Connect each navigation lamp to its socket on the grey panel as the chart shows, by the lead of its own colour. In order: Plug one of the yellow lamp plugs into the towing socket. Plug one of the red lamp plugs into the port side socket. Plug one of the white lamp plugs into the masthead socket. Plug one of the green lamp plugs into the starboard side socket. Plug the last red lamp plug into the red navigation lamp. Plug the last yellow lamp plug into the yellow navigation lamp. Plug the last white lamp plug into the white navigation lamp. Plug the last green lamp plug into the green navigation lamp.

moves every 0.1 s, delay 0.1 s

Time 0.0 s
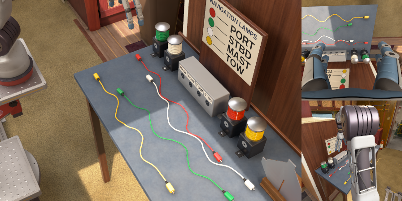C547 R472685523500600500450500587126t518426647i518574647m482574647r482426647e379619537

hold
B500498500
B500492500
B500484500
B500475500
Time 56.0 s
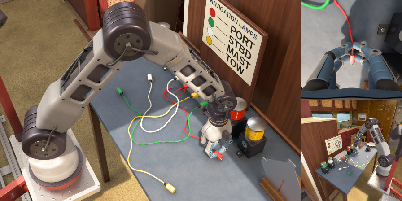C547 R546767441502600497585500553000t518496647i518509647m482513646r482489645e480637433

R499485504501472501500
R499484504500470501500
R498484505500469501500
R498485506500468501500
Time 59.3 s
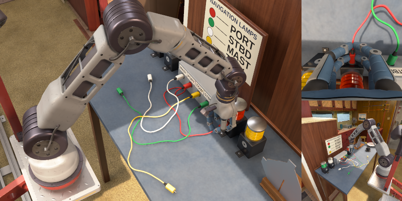C547 R551759458497600498445500583000t518496647i518509647m482514646r482489645e480639440

R501501500500500500500t500532477
R500500500500500499500
hold
hold
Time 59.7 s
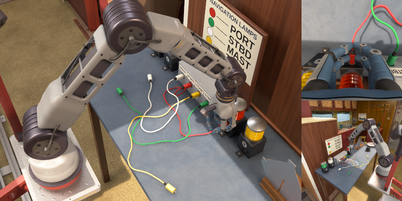C547 R551759458497600498445500583000t518496647i518509647m482514646r482489645e480638440

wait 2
R501500500501500499500
R500499500
R499499499
hold
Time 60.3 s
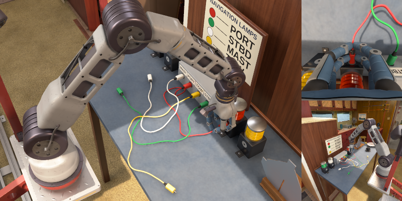C547 R551759458498600499445500583000t518496647i518509647m482514646r482489645e480638440

hold
Rt500528481i500459471m500462476r500535477
Rt500510492i500479487m500480490r500518491
Rt500487499i500506498m500503499r500494500
R498498499t500479500i500517500m500512501r500485502
R490494494t500478500i500521501m500514501r500484501
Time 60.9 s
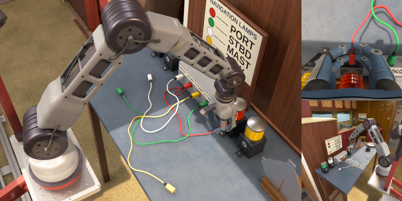C547 R550758458498600499445500583013t518485646i518514646m482517646r482483646e479638440

R480490488500501500500t500488500i500515501r500489501
R472486480500508499500t500497500i500505500m500504500r500496500
R466485475500516499500
R463487470500524499500t500501500i500498500m500499500r500501500
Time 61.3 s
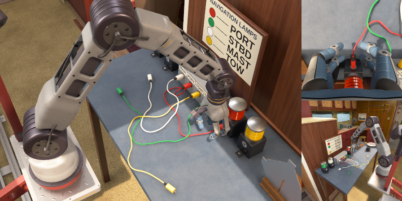C547 R542754451499600499451500587038t518473646i518528647m482527647r482473647e473633437

R463491466501529499500
R464494464501532499500i500499500
R464496463500532499500
R465500462500532499500
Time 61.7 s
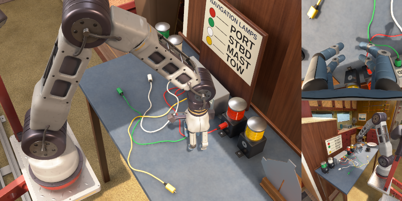C547 R526750437501600500492500600036t518474646i518526647m482526647r482474647e459624429

R466502461500532499500
R467507461499533499500
R468511463499532499500
R472516469499528499500
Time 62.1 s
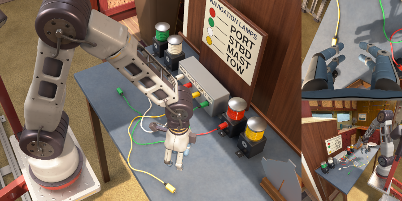C547 R512752420503600499539499592036t518474646i518526647m482526647r482474647e448620423

R478518476499523500500
R485519484499516500500
R491516490499509500500
R495510495499504500500
